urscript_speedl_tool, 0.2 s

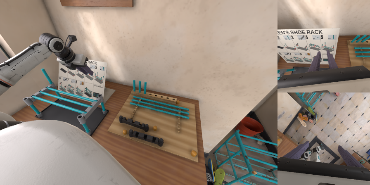R 470 307 -179, 0 100 0, 26 0 -97, 128. L -309 337 594, 11 82 56, 98 -1 -18, 27. Base. Head 40 40. Camera 573, 0 64 77, 100 0 0

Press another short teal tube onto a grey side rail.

speedl(in_tool([0.000, 0.000, 0.000, 0.00, 0.00, 0.00]), a=5) # right
rq_move(0) # right
speedl(in_tool([0.021, 0.223, 0.070, -0.11, 0.08, 0.17]), a=5) # left
rq_move(202) # left
set_base([0.000, 0.000, 0.00])
set_head([0.00, 0.00])
